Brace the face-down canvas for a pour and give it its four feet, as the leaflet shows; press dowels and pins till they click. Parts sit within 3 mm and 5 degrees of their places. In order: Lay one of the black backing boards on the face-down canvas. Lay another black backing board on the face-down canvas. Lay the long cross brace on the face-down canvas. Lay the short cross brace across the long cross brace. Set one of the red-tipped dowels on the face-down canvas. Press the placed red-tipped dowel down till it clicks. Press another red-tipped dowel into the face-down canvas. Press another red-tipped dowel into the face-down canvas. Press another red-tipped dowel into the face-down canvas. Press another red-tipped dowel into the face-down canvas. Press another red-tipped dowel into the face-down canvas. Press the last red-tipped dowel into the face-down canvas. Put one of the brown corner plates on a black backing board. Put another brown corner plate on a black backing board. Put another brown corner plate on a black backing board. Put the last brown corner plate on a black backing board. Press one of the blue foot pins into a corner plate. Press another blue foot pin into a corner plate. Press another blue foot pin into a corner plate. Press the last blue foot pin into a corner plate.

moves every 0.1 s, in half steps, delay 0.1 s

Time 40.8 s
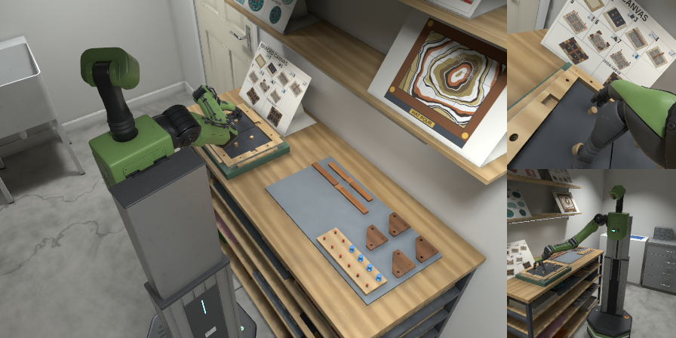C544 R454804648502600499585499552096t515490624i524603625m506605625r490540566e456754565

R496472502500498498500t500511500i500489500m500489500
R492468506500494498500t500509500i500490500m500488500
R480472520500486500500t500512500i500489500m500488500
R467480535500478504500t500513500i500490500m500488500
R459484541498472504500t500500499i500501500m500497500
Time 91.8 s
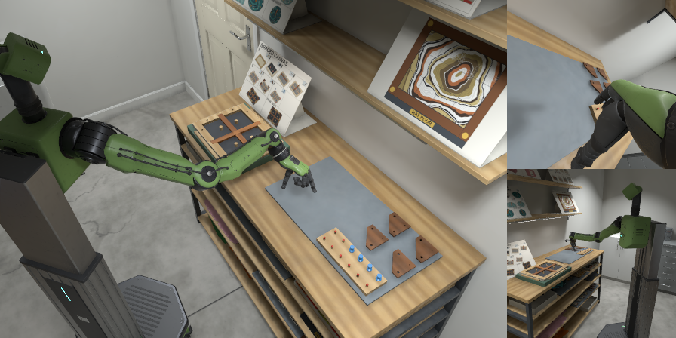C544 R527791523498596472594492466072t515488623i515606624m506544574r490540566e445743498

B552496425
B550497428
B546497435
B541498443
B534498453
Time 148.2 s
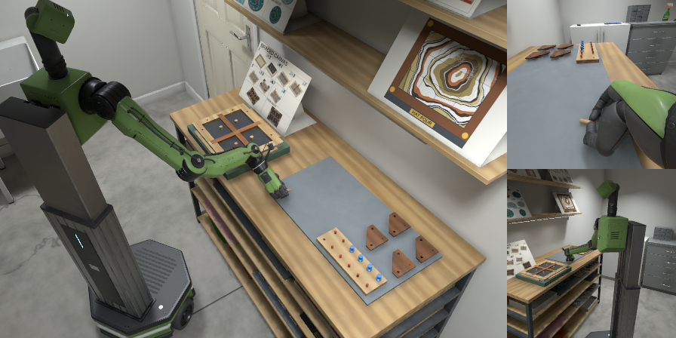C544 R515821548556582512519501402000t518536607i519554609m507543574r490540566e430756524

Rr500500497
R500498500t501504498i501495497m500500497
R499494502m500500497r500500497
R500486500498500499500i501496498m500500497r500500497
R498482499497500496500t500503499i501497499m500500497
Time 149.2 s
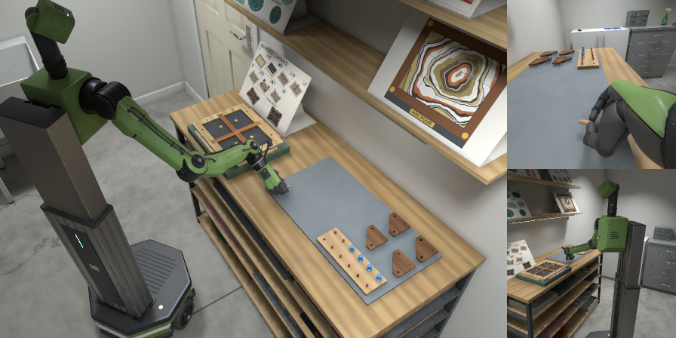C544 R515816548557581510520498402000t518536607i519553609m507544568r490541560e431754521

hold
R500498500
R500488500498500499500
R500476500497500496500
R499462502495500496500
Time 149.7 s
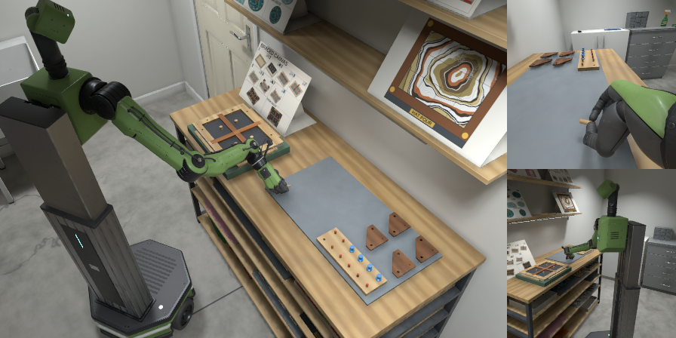C544 R515814548558581509520497402000t518536607i519553609m507544568r490541560e431754521

R498452508493496497500
R498460528490486502500
R496474545491474509500
R496482556490470511500
R495488557489468513500
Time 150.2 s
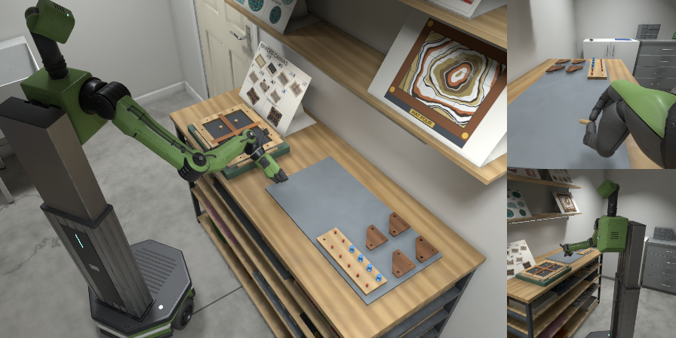C544 R514805555555583511533491406000t518536607i519553609m507544568r490541560e433751519

R494490559489466513500
R494490559490466511500
R490490557490468511500
R488492557489468510500
R488492557489466510500
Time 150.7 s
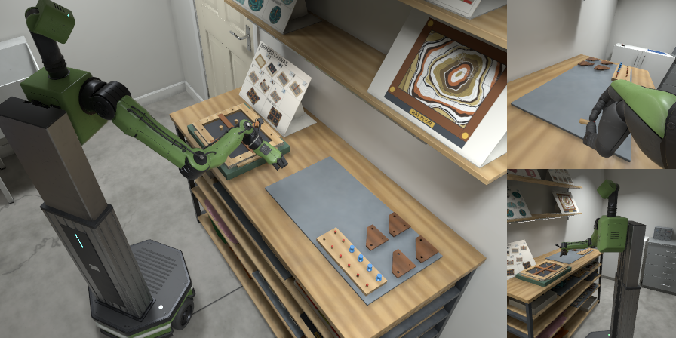C544 R512802572539590517564487424000t518536607i519553609m507544568r490541560e434752524

R488490557489466510500
R487488556488466507500
R485490555488466507500
R484490552488468507500
R484490552488468507500
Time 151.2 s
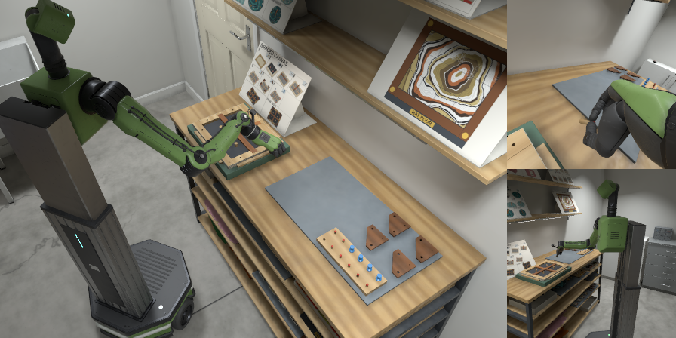C544 R508800587526595516585485450000t518536607i519553609m507544568r490541560e433755529

R482492551487466505500
R482490551487466505500
R480492550487466505500
R478496551487466505500
R479496550485466504500
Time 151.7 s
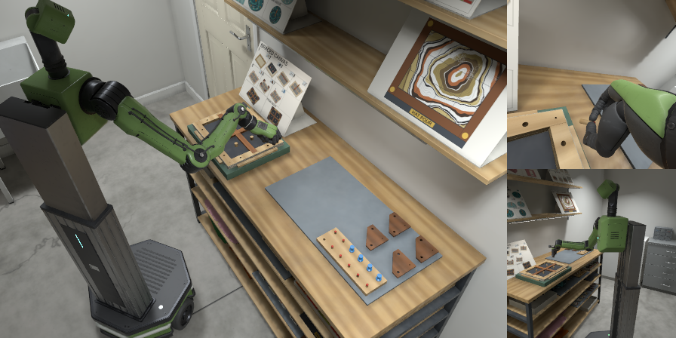C544 R502798601517598510597485481000t518536607i519553609m507544568r490541560e431758536

R477496549486468502500
R477496549488468503500
R478498547487466500500
R478496547487466500500
R475496548487466500500
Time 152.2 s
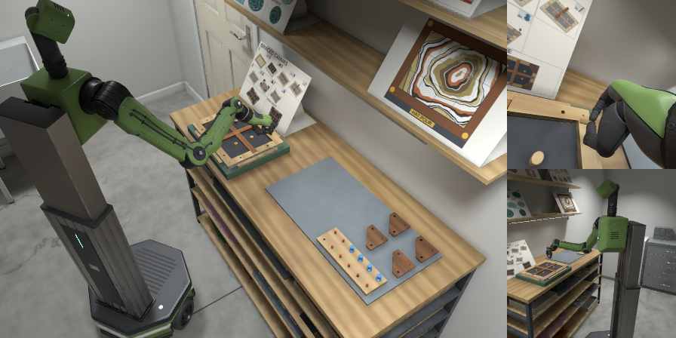C544 R496797613514599501598486515000t518536607i519553609m507544568r490541560e429761544

R473496547487466500500
R473496547486466498500
R473496547486466498500
R473498547487468498500
R473496547488468497500
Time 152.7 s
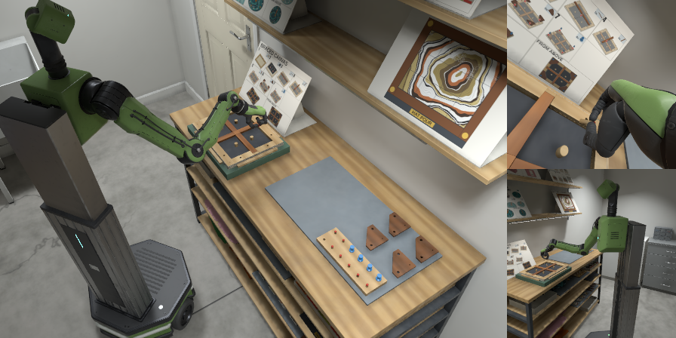C544 R490795625516598493589488544000t518536607i519553609m507544568r490541560e426763552

R472496549487466496500
R470494548487466496500
R472494544488470497500
R483498527493480497500
hold
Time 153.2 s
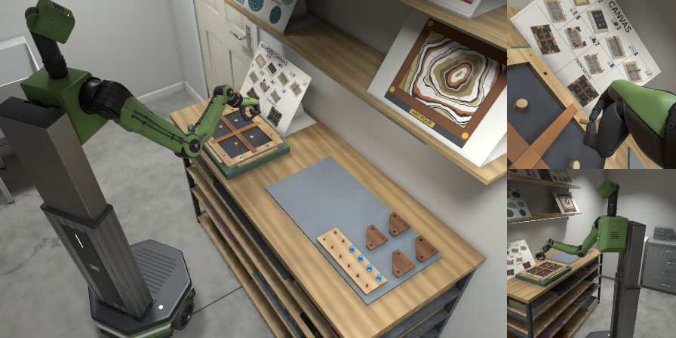C544 R483794637523596487572492569000t518536607i519553609m507544568r490541560e421765561

hold
hold
B497500495
B487500481
B475501462
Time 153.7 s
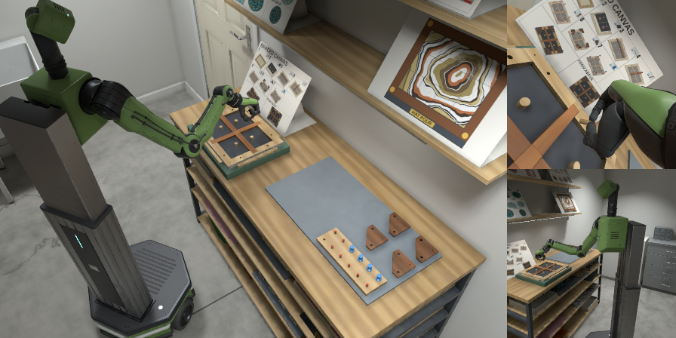C544 R484795633523596486572492569000t518536607i519553609m507544568r490541560e420765559

R498494490 B467502446
B464502441
B467502447
B476501461
B489501480
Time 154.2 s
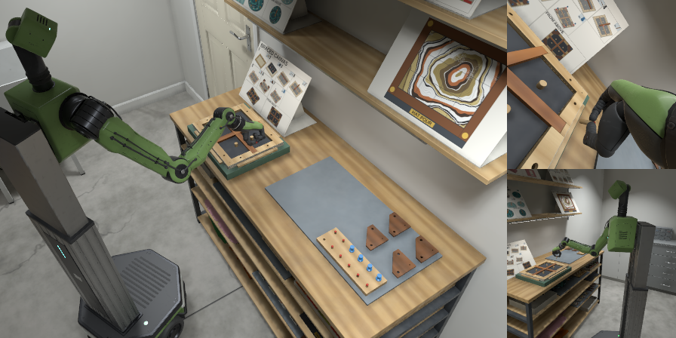C544 R488794587521596483583491554000t518536607i519553609m507544568r490541560e413765527

hold
R504504507
hold
hold
hold
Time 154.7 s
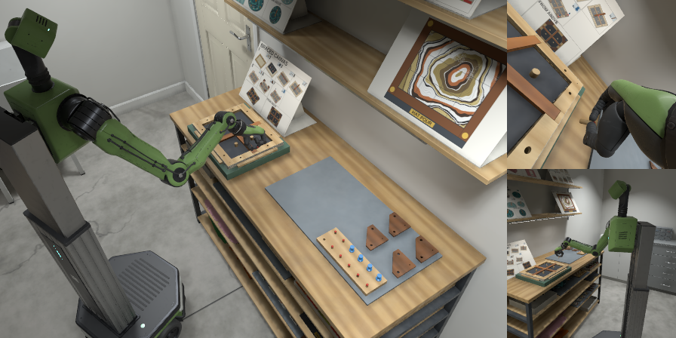C544 R489795586520596483584492554000t518536607i519553609m507544568r490541560e412765526

hold
hold
hold
hold
R498516501500498500500 B500500500
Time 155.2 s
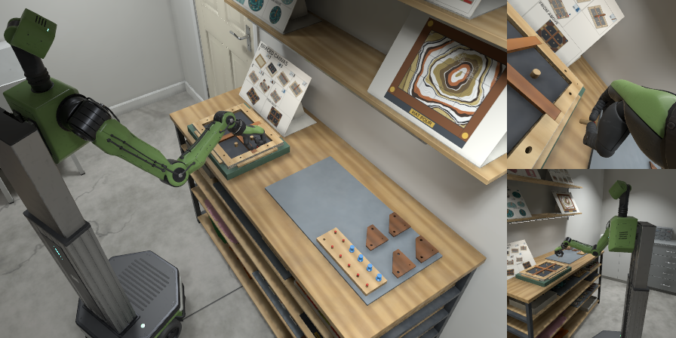C544 R488794586521596483584492554000t518536607i519553609m507544568r490541560e412765526

R497536503500494500500
R497540503
R498532501500496500500
R498518501
hold
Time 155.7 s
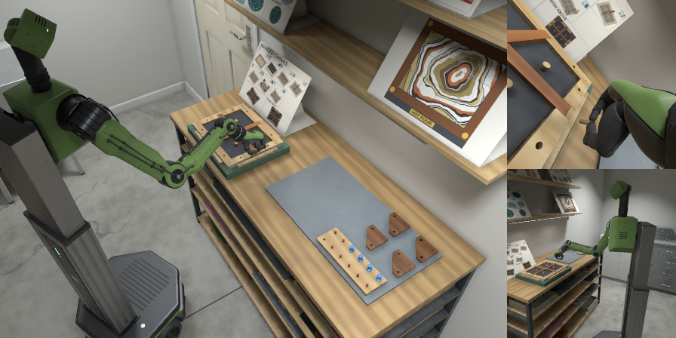C544 R488802587521596483582492557000t518536607i519553609m507544568r490541560e410767525

hold
R498508501500498500500
R498518501
R498520500500498500500
R500516500500498500500
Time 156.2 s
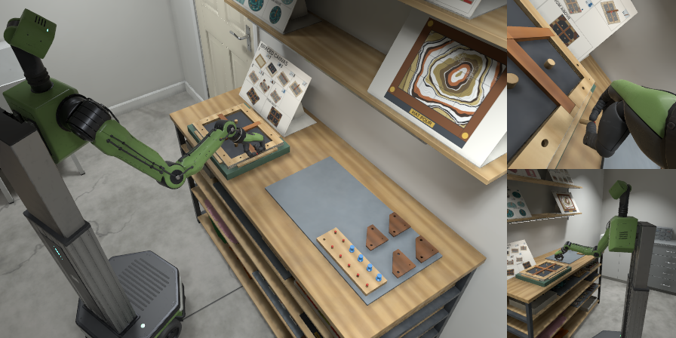C544 R487805587521596484581492558000t518536607i519553609m507544568r490541560e410767525

R500512500
R500506502
R497504503500498500500
R496500507
R496496509500498500500
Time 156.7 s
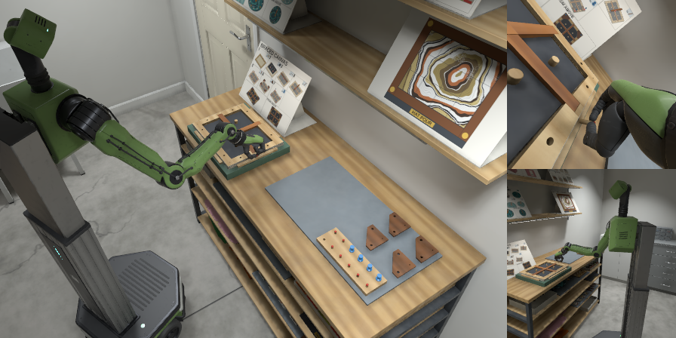C544 R487807588521596484580492559000t518536607i519553609m507544568r490541560e409767526

R496494509500498500500
R494494507500498500500
R494494507500498500500
R494496509500496500500
R495496511
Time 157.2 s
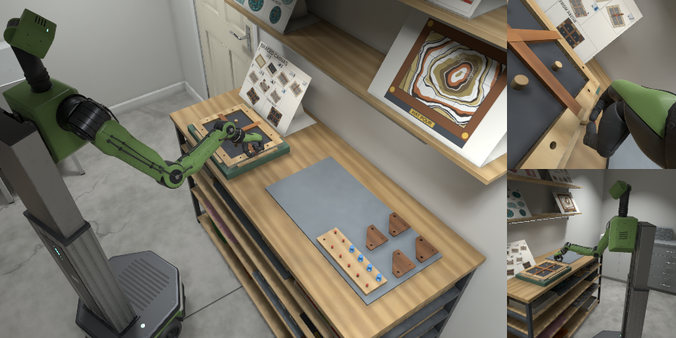C544 R486806590522596484579492561000t517536607i519553609m507544568r490541560e409768527

R496498509500498500500
R494498507500498500500
R497500505500498500500
hold
R500500498
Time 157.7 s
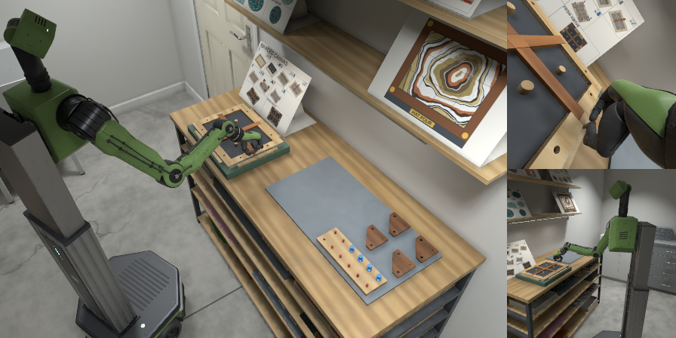C544 R485806592522596485578492562000t517535607i519554609m507544568r490541560e408768528

R501498496500502500500
R503490495
R503480495500504500500
R501474496
R500476500500502500500
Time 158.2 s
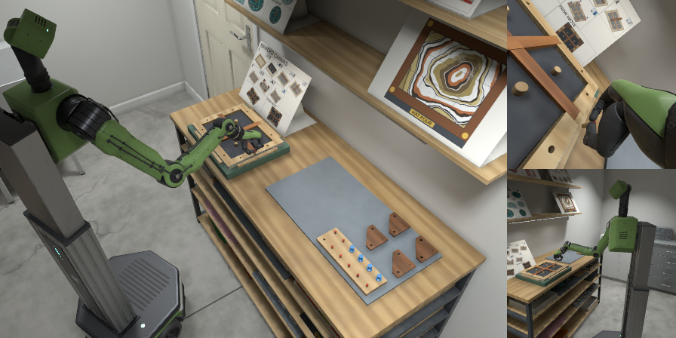C544 R486802590522596484579492561000t517535607i519554609m507544568r490541560e409767527

R500484500
hold
hold
hold
R500488500500500500500
R504478501498500500500
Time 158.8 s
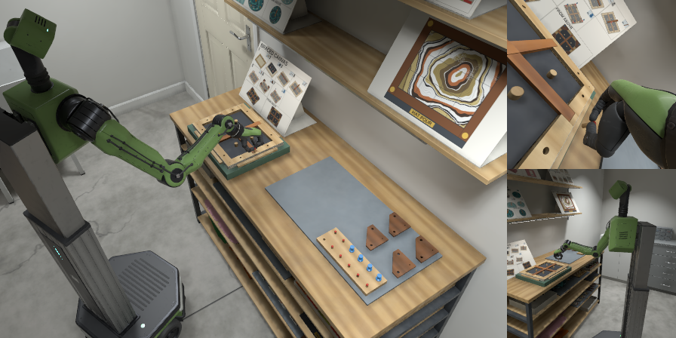C544 R486800590522596484579492560000t517535607i519554609m507544568r490541560e409767527

R520472501497498495500
R537474499494496492500
R559478496490492489500
R571482495491492487500
R548490497494494490500
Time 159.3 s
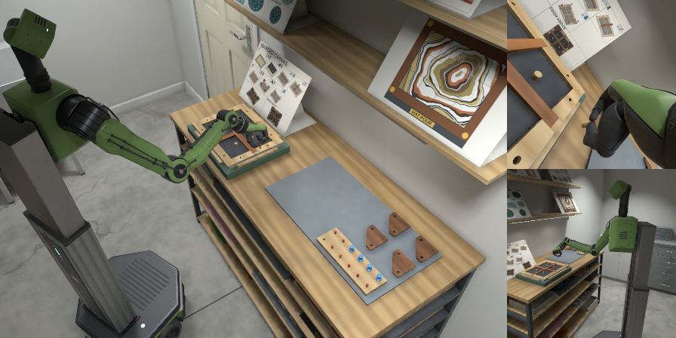C544 R494794590528594480577491563000t518535607i519554609m507544568r490541560e414763530

hold
R500498498
hold
hold
hold
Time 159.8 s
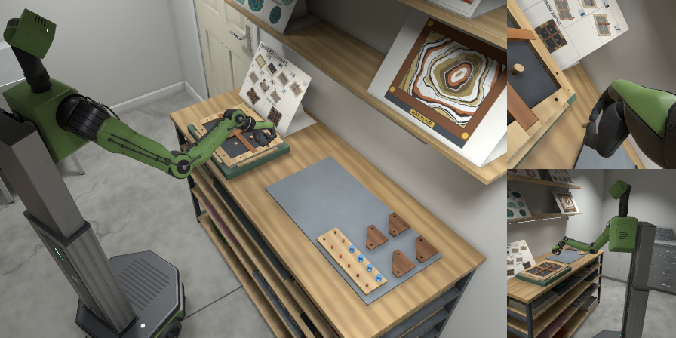C544 R500792589532592479575489566000t518535607i519554609m507544568r490541560e417760531

R511476499499502498500
R524450496499504498500
R530438495497504497500
R530438495497504497500
R530438495497504497500
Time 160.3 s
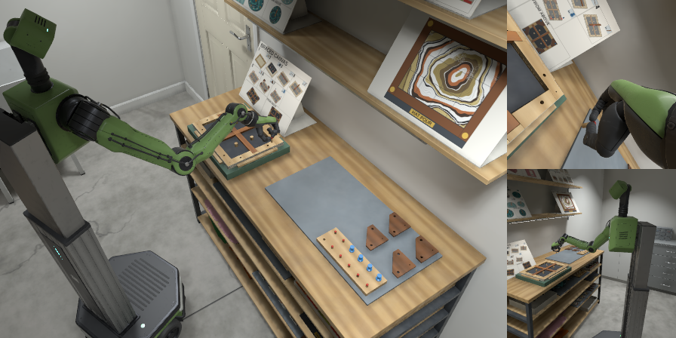C544 R505784589533592477576489564000t518535607i519554609m507544568r490541560e420757533

R527442492499504498500
R514464493499502498500
hold
hold
hold
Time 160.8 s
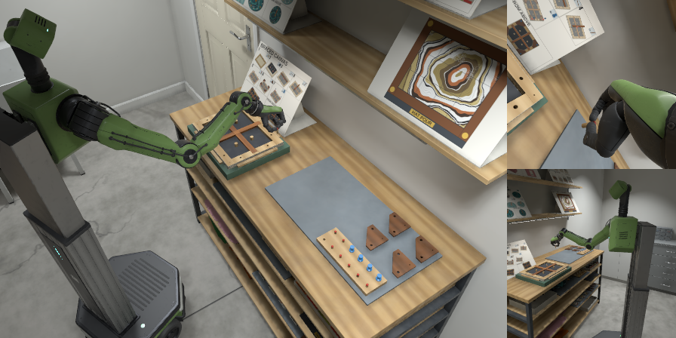C544 R510772587534591475577489563000t518535607i519554609m507544568r490541560e425751535

hold
R500508500e500508500
R500524500e500524500
R500540500e500538500
R500550502e498544500
R500550502e498544500
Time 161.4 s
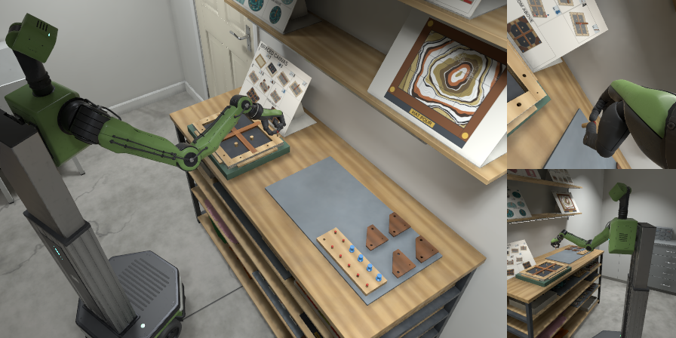C544 R510777587534590475577489563000t518535607i519554609m507544568r490541560e425756535

R500546500e498544500
R500542500e500542500
R500540500e500542500
R500530502e501538502
R500516502e501524502
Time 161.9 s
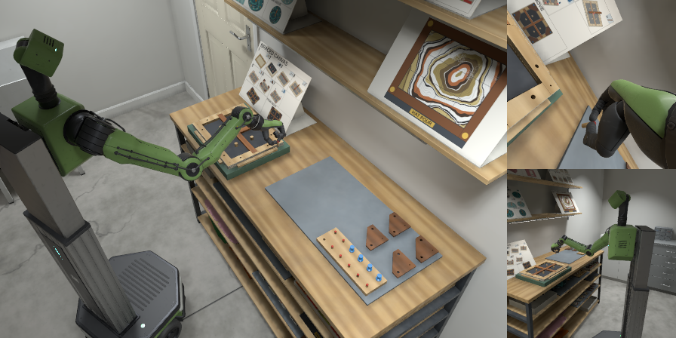C544 R510790587534591475577489563000t518535607i519554609m507544568r490541560e424768535

hold
R498498500
hold
hold
hold
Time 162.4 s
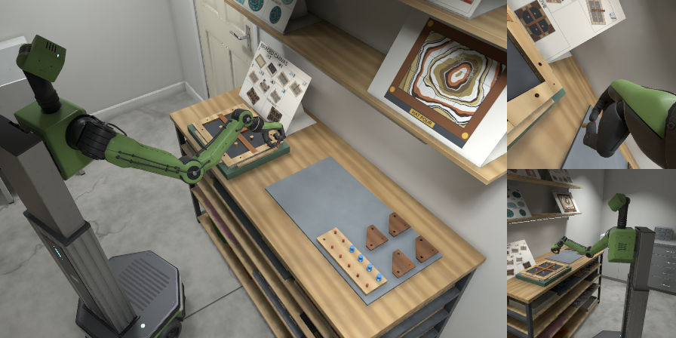C544 R510792587534591475577488563000t518535607i519554609m507544568r490541560e425771535

B503500507
B510500523
B518501540
R501504511 B522501549
B521501545
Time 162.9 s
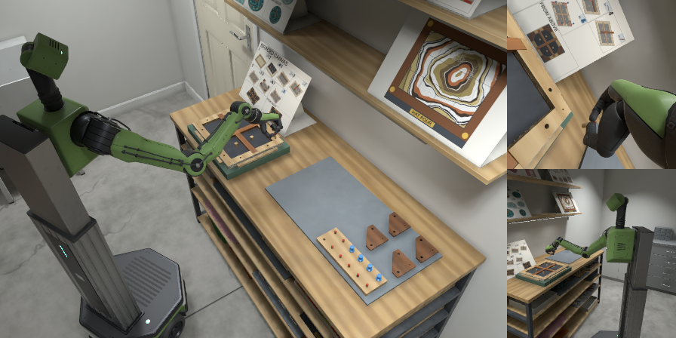C544 R506792613536591479570488570000t518535607i519554609m507544568r490541560e427771552

B514500530
R497496490
R498494488
hold
hold
